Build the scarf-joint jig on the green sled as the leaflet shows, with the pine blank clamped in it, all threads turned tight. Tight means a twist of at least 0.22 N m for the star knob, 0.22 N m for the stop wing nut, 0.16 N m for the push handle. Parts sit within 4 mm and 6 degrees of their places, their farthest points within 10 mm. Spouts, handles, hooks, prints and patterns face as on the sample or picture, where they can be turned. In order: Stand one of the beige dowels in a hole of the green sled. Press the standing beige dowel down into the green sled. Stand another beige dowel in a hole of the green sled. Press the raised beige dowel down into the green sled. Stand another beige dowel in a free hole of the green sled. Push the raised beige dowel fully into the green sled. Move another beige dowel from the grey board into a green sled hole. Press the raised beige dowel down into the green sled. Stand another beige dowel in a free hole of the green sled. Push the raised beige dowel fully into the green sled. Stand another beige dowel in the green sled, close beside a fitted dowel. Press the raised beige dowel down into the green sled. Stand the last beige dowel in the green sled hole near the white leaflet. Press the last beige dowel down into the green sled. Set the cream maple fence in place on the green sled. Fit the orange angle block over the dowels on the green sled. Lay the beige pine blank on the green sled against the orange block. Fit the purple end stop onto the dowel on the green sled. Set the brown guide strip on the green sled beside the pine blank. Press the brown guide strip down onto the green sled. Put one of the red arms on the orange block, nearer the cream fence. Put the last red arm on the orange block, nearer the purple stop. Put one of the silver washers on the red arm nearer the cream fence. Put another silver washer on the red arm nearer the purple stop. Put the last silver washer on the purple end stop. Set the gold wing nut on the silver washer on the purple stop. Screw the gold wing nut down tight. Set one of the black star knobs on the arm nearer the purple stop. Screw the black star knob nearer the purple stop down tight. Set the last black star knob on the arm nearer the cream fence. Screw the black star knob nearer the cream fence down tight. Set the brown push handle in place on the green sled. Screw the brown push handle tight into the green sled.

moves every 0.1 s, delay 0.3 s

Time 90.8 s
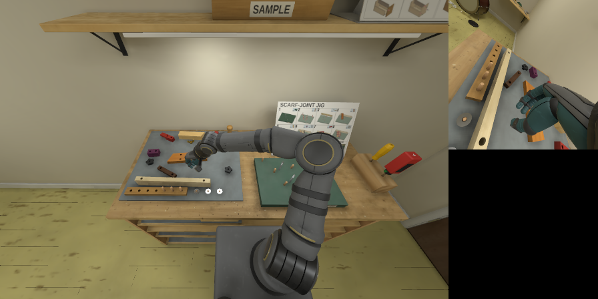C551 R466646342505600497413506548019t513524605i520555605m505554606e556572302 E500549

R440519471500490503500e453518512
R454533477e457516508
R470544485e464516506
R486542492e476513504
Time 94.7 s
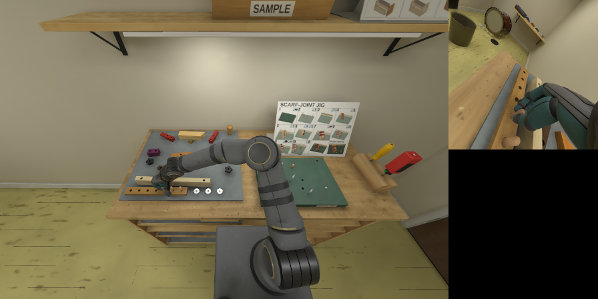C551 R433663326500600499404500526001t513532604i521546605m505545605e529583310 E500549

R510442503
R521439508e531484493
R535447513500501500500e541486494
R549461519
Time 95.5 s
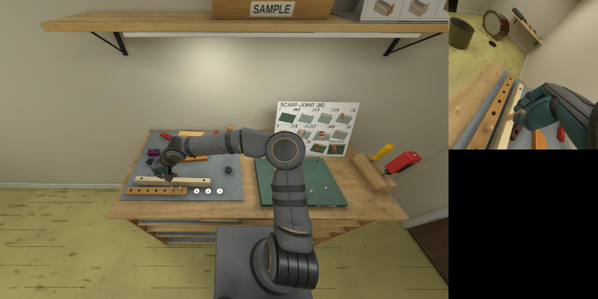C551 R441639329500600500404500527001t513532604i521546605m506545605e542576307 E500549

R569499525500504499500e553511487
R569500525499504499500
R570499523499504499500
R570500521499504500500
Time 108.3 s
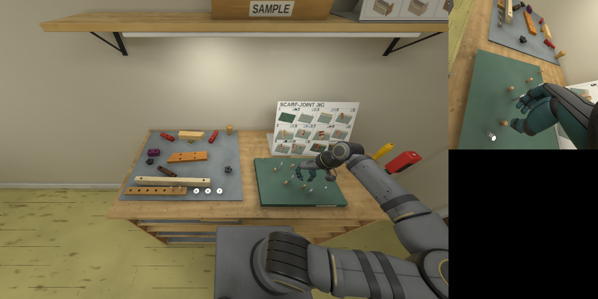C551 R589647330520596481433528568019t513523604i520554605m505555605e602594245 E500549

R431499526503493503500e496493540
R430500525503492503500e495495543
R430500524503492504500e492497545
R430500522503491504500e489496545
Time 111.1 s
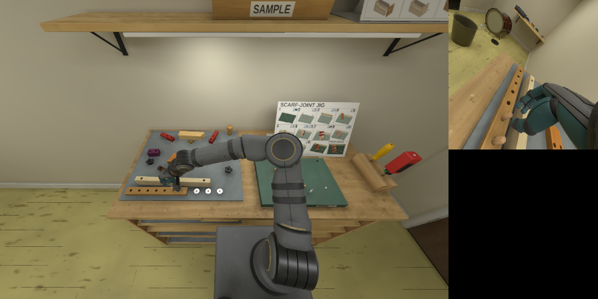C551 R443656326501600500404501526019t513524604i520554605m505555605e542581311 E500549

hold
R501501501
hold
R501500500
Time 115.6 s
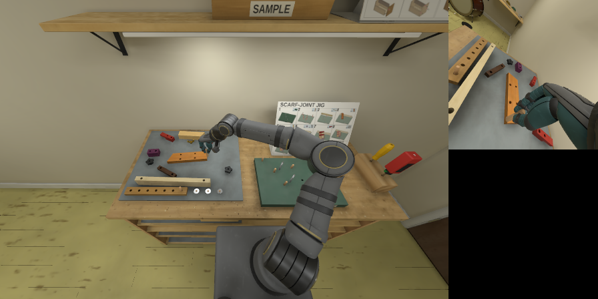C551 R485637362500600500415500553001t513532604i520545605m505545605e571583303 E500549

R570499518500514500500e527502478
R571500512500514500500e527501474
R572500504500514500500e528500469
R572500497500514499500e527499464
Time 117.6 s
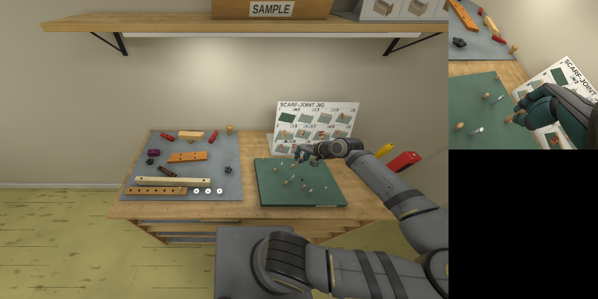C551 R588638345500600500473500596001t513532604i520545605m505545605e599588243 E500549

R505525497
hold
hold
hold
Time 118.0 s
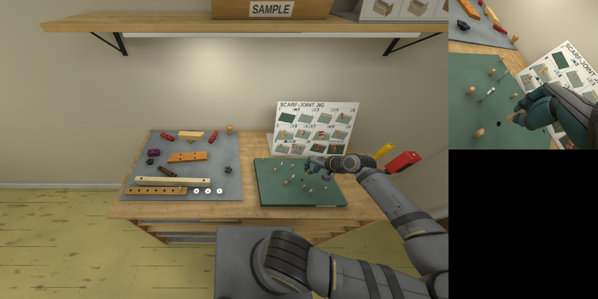C551 R599650339499600501474499597001t513532604i520545605m505545605e600595237 E500549

hold
hold
hold
R499500501
Ri499496498
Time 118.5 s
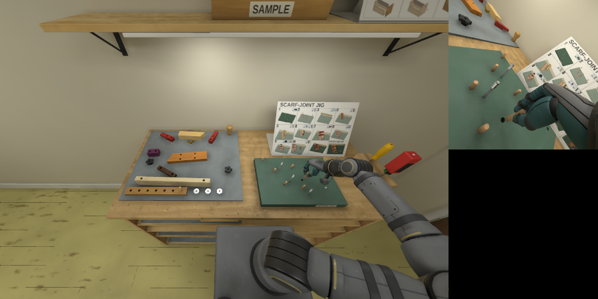C551 R599653338500600500474500597001t513532604i520545605m505545605e601596237 E500549

hold
R499500501
hold
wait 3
R500500501
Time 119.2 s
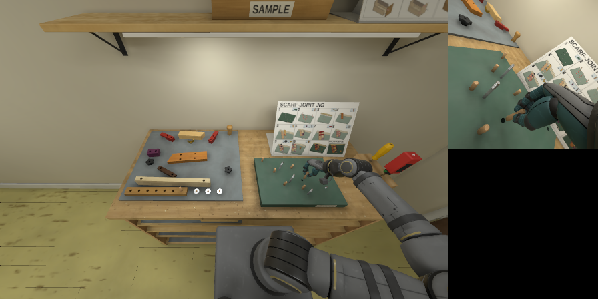C551 R599653339500600500474500597001t513532604i520546605m505545605e601596237 E500549

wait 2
R500504500504500499500
R499508500508500498500
R499511499508500497500
R500512500
R500510500502500499500
R500508501
R500506501
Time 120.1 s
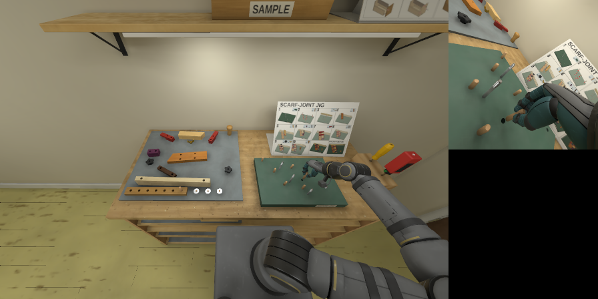C551 R599655339501600506474494597001t513532604i520546605m505545605e600597234 E500549

R500505501
R500505501
R500505501
R500504500
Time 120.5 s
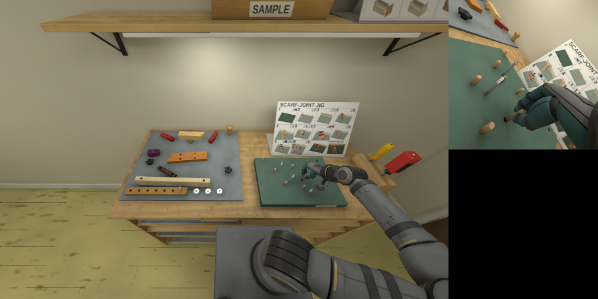C551 R599658339502600508474493596001t513532604i520546605m505545605e601598234 E500549

R500504500
hold
hold
hold
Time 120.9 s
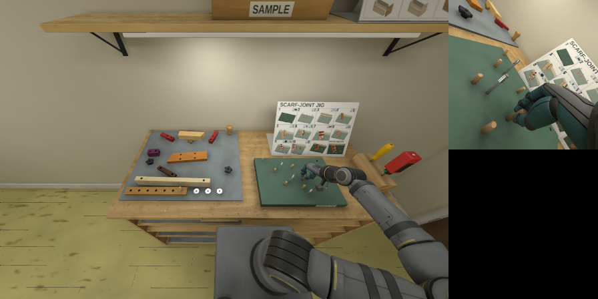C551 R599659339502600508474493596001t513532604i520546605m505545605e601599234 E500549

R500501501t500506498i500497499m500498499
Rt500502500i500499500m500499500
R500499501t500499500i500501500m500501500
R500498501t500499500i499501500
R499491501t500498500i499502500m500502500
R499484501t500498500i500502500m500503500
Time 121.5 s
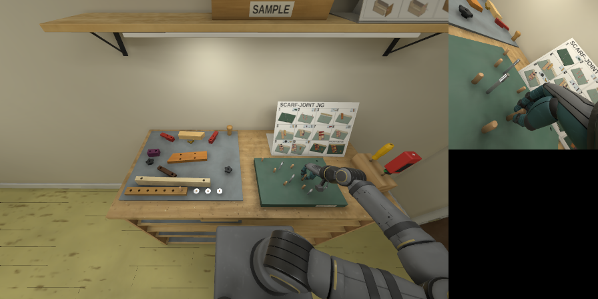C551 R599659339502600508474493596002t513531605i521546605m505545605e601599234 E500549

R500477501496500499500t500495500i500506500m500508500
R500475502492500499500t500495500e498485510
R500478504486500498500t500497500m500505500e500482521
R499484505482500498500e500479530
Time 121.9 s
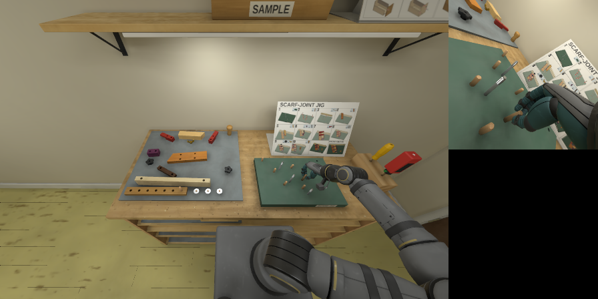C551 R599656339502600508474493596007t513528605i520548605m505548605e600598234 E500549

R499490506479500497500e499477537
R499493507479501497500e498479540
R499496508482501497500
R500498508487501498500
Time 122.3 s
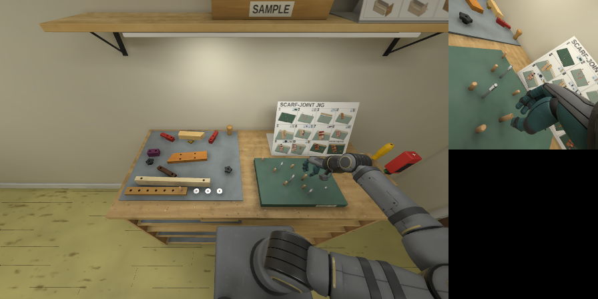C551 R599650339504600493474507596016t513525605i520554605m505554605e600593239 E500549

hold
R500501503
hold
hold
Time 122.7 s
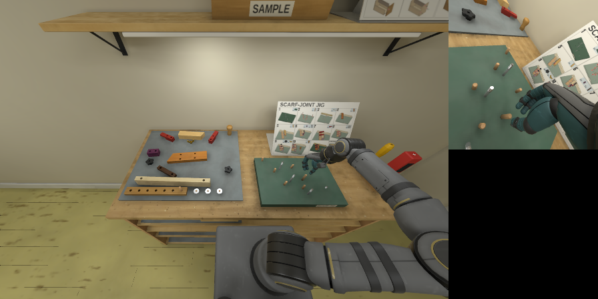C551 R599648340507597475475526593016t513525605i520554605m505554605e600587250 E500549

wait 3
Rt500506500i500494500m500495500
hold
Rt500506500i500494500m500495500
Rt500506500i500494500m500495500
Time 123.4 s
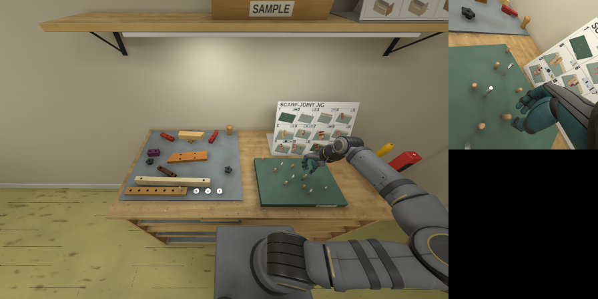C551 R599649341507596473476527593016t513525605i520554605m505554605e600586252 E500549

Rt500505500i500494500m500495500
Rt500506500i500494500m500495500
Rt500502499i499497499m500499499
Rt500507498i499495499m500497499
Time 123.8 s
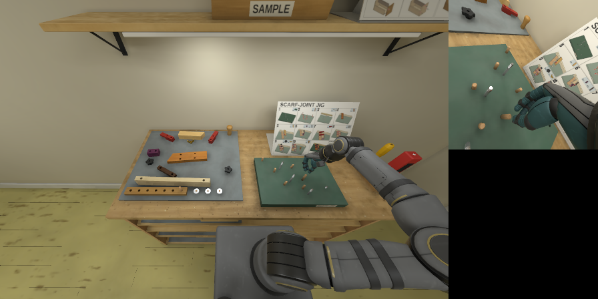C551 R599649341507596474476527593004t513531605i520547606m505548605e600587252 E500549

Rt501509497i499496498m500496498
Rt501506498i500498499m500497499
hold
hold
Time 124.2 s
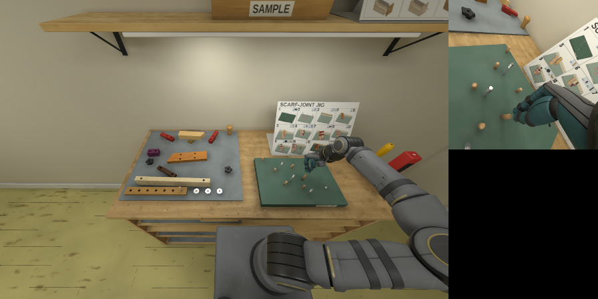C551 R599649341507596474476527593000t512535605i520541605m505544605e600587252 E500549

R499505498
R498511496
R498514496499500499500
R499513498
R500510499
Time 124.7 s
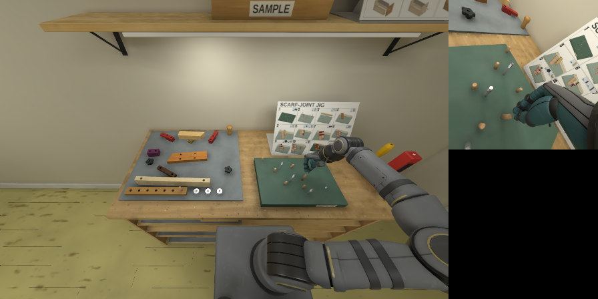C551 R599649341507596474476527593000t513536604i521542605m506543605e600587252 E500549

R500508500
R500507500
R500507501m500498500
R500508501t501508498i498496499m499497499
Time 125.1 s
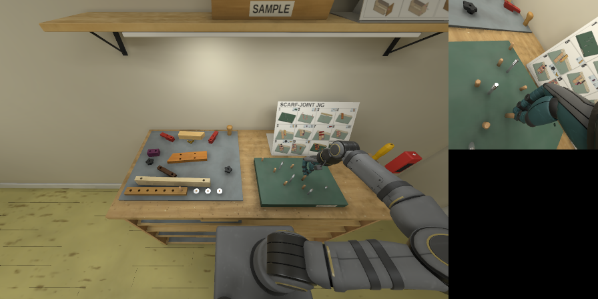C551 R599653339508596473476528593000t513536604i521542605m506543605e600587252 E500549

R500511501t501512496i498495498m499495498
R501513501t501513495i498493497
R500515500t502514494i498493497m500494497
R500516500
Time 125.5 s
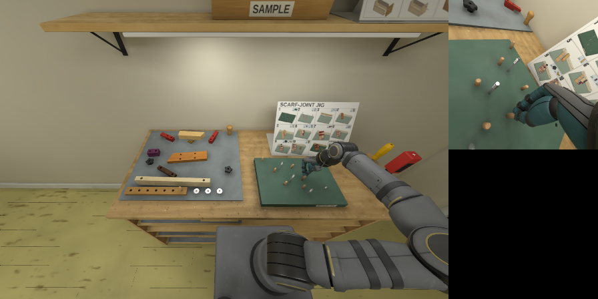C551 R599655340508596473476528593000t512536604i520542605m505543605e600587253 E500549

R500519500t502513495
R500519500
R500519499
R500517499
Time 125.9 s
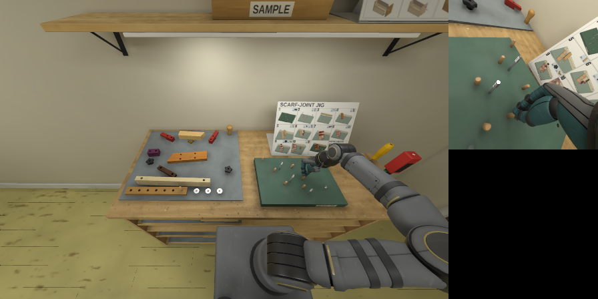C551 R599657340508596473476528593000t512537604i521541605m505543605e601588253 E500549

R500515499
hold
hold
hold
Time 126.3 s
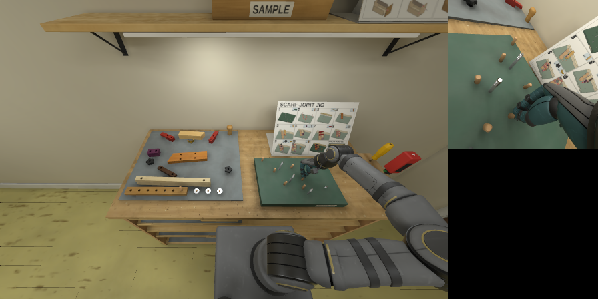C550 R599659341508596473476528593000t512537604i520540605m506542605e601588254 E500549

R501510499t502512496i498496499m499497498
R501506499t501502498i499503500m500503499e503506496
R501503499t501491500i500511501m500510500e502505496
R501499499500500501500t501487500i501513500m500512501e502503495
R501495499t501486501i501514500
R500491499t501486502i500508500m500505501
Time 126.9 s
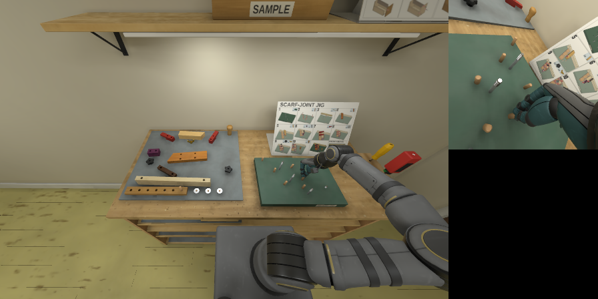C551 R599659341508596473476528593000t512536604i520542605m505544604e601588254 E500549

R499484500t500494500i499503500
R497477502t500499500
R485467505500499500500t500502500
R470462510
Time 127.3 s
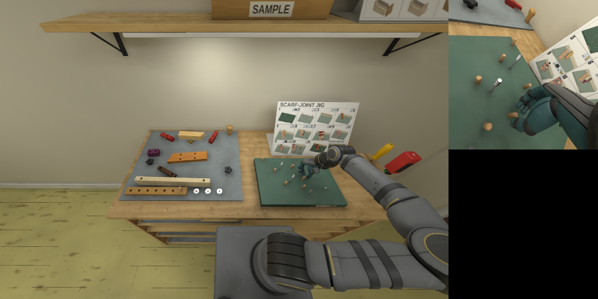C551 R599658340507596473476528593020t513522605i521555605m505554605e601589252 E500549

R453467514501496500500t500502500e490483512
R441478518501494501500e492487518
R434489520502490501500e494492522
R432495520503487502500e495494527
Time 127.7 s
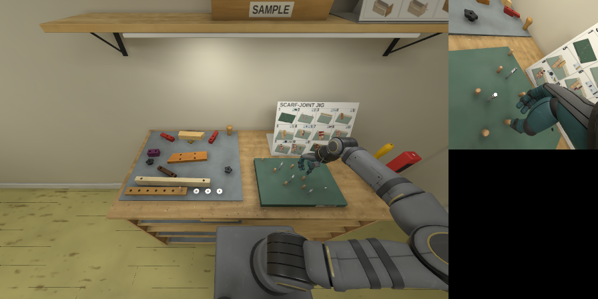C551 R594648341508596473475528593019t513523605i520555605m505555605e599585253 E500549

R430499520504485502500e495496529
R430500519504484502500e495498532
R429500518504484502500e493499534
R430500517504483503500
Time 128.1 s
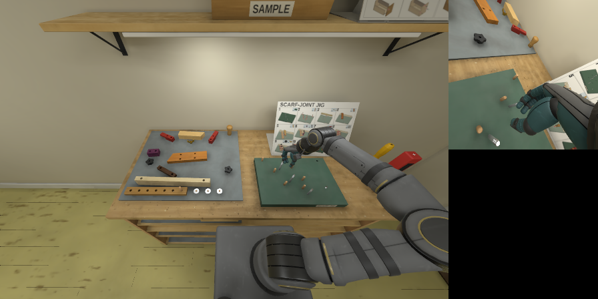C551 R574644347509597476465525590019t513524604i520555605m505555605e597581259 E500549

R429500513504483503500
R429500510504483503500
R428500505504484503500e486500534
R428500501504484504500
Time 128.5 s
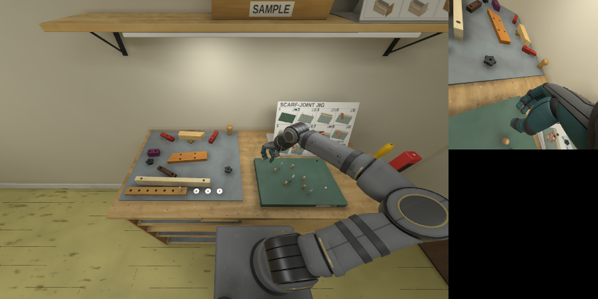C551 R551644353511598482449521583019t513524604i520555605m505555605e595580269 E500549

R428500496503484504500
R429500492503483504500
R430500488503483504500
R431500483503483504500e479501527
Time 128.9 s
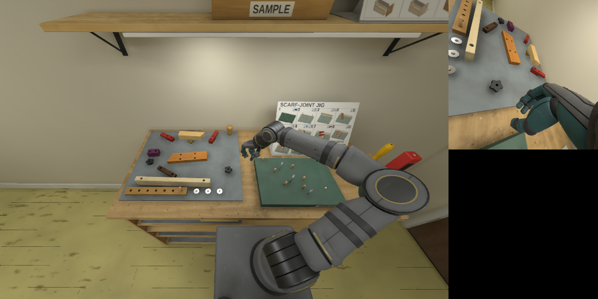C551 R529644355511599488434516574019t513524604i520555605m505555605e590580281 E500549

R432500479503483504500e478501526
R433499475503483504500e477501525
R434499472502484505500e475500523
R435499469502484505500e473499522
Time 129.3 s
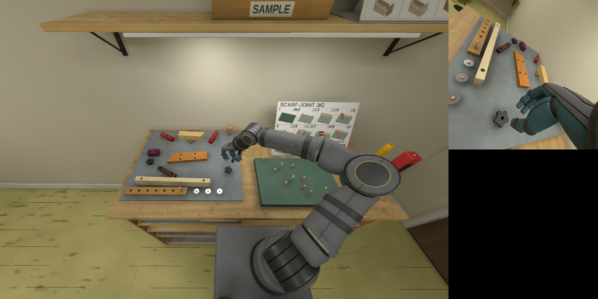C551 R506644352509599493421511561019t513524604i520555605m505555605e584580290 E500549

R436500467502484505500e471500522
R437500466502484505500
R437501466502485504500
R438504467501487504500
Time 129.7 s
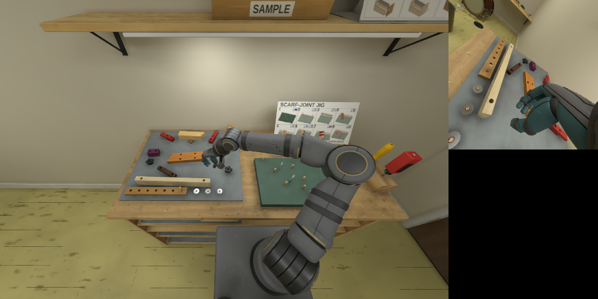C551 R485644343505600497411506546019t513524604i520555605m505555605e576580298 E500549

R442515468501490503500
R448527472500493502500e454500515
R463540479e459503513
R477547487500498501500e467507511
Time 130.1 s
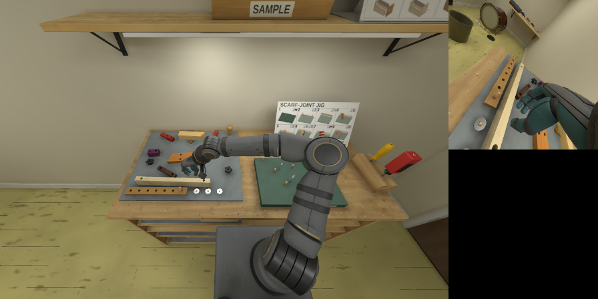C551 R465645333501600500405502531019t513524604i520555605m505555605e565579304 E500549

R490542494
R497532498
R500518500
R501509500
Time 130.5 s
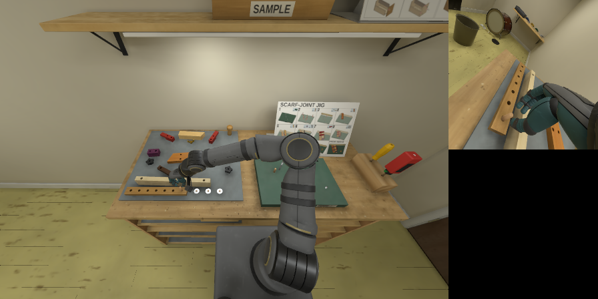C551 R453657326501600500404501527019t513524604i520555605m505555605e551579309 E500549

hold
hold
hold
R501500501
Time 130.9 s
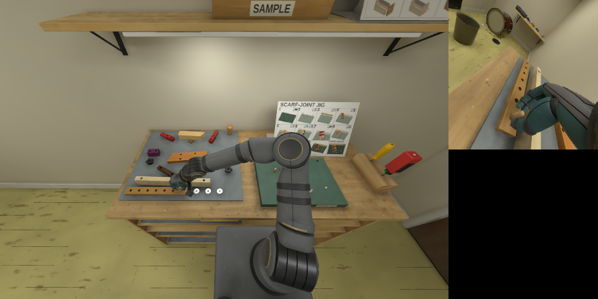C551 R452663326500600500404500526019t513524604i520555605m505555605e548580310 E500549

hold
Rt500505500i500496500m500495500
hold
Ri500496500m500494500
Rt500504500i500495500m500494500
Rt500504500m500494500
Rt500504500i500495500m500494500
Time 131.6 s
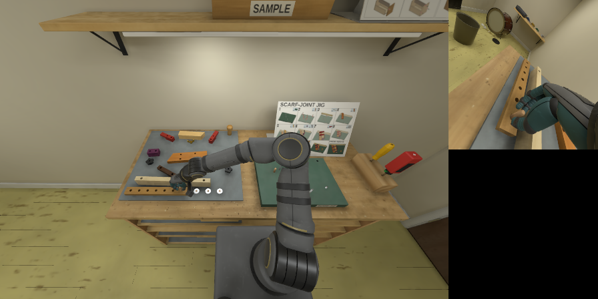C551 R452663326500600500404500526013t513527604i520553605m505551606e547581310 E500549

Ri500495500m500495499
Rt500503499i500499500m500499499
Rt501508497i499498498m500498498
Rt501510496i499497498m500498498
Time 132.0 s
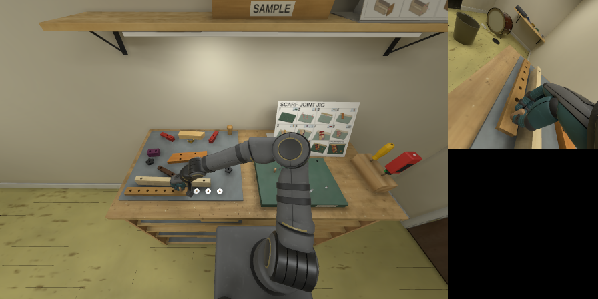C551 R452663326500600500404500526004t513530605i520548606m505545606e547581310 E500549

R501494500t501510497i499495498m500496498
R501485500t500507498i499493498
R506471503
R514458508i498492497m500499500
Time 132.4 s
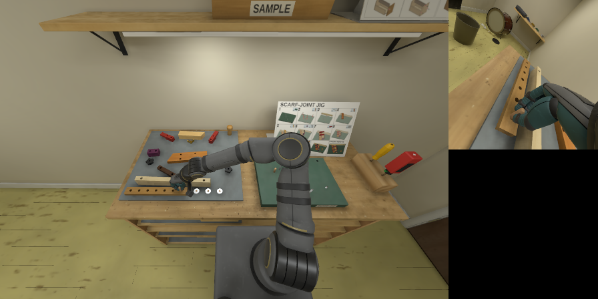C551 R452663326500600500404500526001t513533604i520549605m505544605e547581310 E500549

R527455517500502500500e537497491
R542463525500505500500e545500488
R553477532500510500500t502507498i498493498e547500484
R560489536500515500500e544497479
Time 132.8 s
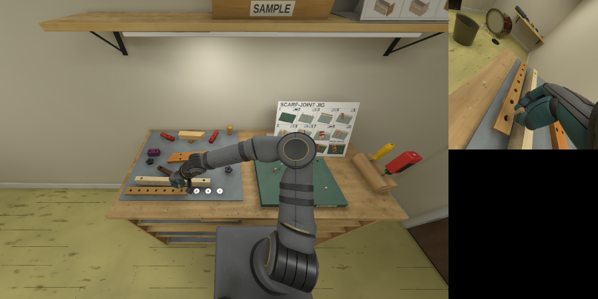C551 R454656327500600500404500526000t513533604i521548606m505541604e551579309 E500549

R561495538500520500500e537493476
R561499537500523500500
R559500537500525500500m500501500
R559500536500525499500
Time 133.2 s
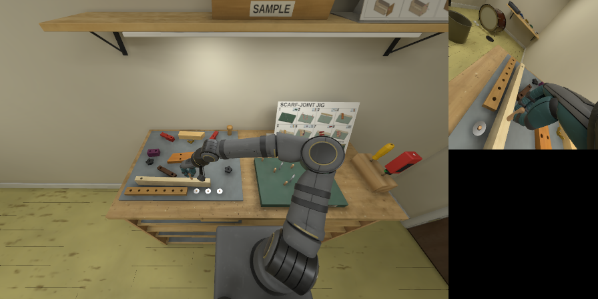C551 R468647335500600500406500535000t513533604i520548606m505541604e565579304 E500549

R558500535500525499500
R559500534500525499500e512489477
R559500533500526500500t501504498i499493497m500502501e510490478
R560500531500526500500
